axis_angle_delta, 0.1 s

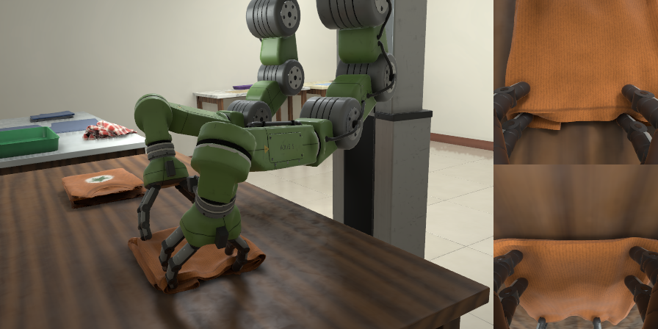R 442 91 807, -5 39 -92, -99 -13 0, 116, tips 18 -66 147, 18 66 146, -18 65 147, -18 -65 147. L 434 286 805, 5 -49 -87, -99 -12 0, 99, tips 18 58 146, 18 -58 147, -18 -58 147, -18 57 147. Base. Camera 592 994 1156, -32 -92 -24, -94 34 -5

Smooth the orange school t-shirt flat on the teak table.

right position: 0.0 0.0 -0.3; rotation: -0.21 0.97 0.08 0.2; gripper: 11.5; thumb: 0.0 -0.1 0.0; index: 0.0 -0.1 0.1; middle: 0.0 0.0 0.0; ring: 0.0 0.0 0.0
left position: 0.0 0.2 0.1; rotation: 1.00 -0.05 0.01 1.4; gripper: 9.9; thumb: 0.0 0.0 0.0; index: 0.0 0.0 -0.1; middle: 0.0 0.1 0.0; ring: 0.0 -0.1 0.0
base: 0.0 0.0 0.0
